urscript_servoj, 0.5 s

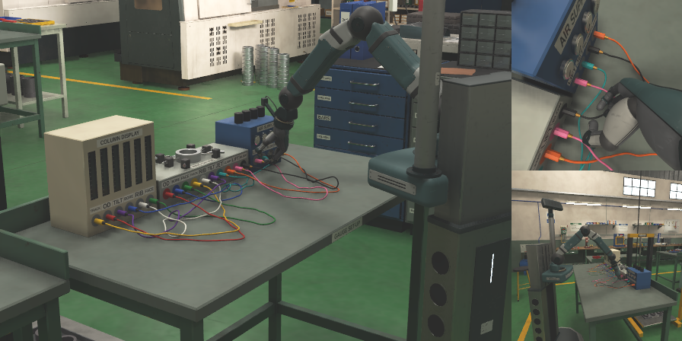R joints -19 40 100 23 109, 618 222 65, 22 68 -70, 18 -73 -65, 13, tips 17 27 106, 17 67 108, 6 44 74. Torso joints 665. Base. Camera -1464 1603 767, 80 -52 -28, -55 -84 0
servoj([-0.3343, 0.6929, 1.7419, 0.3965, 1.9105])
rq_move(220)
set_thumb([0.017, 0.027, 0.106])
set_index([0.017, 0.067, 0.108])
set_middle([0.006, 0.044, 0.074])
set_torso([0.665])
set_base([0.000, 0.000, 0.0000])

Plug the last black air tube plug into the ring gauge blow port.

servoj([-0.3304, 0.5942, 1.8402, 0.4027, 1.9052])
set_thumb([0.017, 0.028, 0.106])
